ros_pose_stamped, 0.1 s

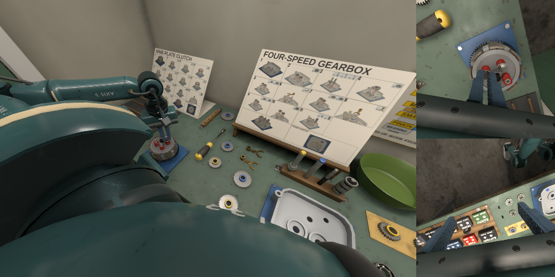R 191 -453 352, 0 0 -100, 0 100 0, 110. L 247 438 98, 0 0 -100, -89 46 0, 9. Base. Head 44 46. Camera 87 56 485, 50 48 -72, 69 -72 0
right_pose: {position: {x: 0.1905, y: -0.4528, z: 0.3517}, orientation: {x: 0.000, y: -1.000, z: 0.001, w: 0.000}}
right_gripper: {position: 0.1100}
left_pose: {position: {x: 0.2470, y: 0.4377, z: 0.0980}, orientation: {x: 0.521, y: -0.853, z: -0.001, w: 0.002}}
left_gripper: {position: 0.0089}
base: {forward: 0.0000, left: 0.0000, turn_left: 0.000}
head: {pan: 0.767, tilt: 0.806}

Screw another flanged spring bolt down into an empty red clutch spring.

right_pose: {position: {x: 0.1906, y: -0.4529, z: 0.3516}, orientation: {x: 0.000, y: -1.000, z: 0.001, w: 0.000}}
left_pose: {position: {x: 0.2477, y: 0.4370, z: 0.0980}, orientation: {x: 0.295, y: -0.955, z: -0.001, w: 0.001}}
left_gripper: {position: 0.0002}
base: {forward: 0.0000, left: -0.0002, turn_left: 0.000}
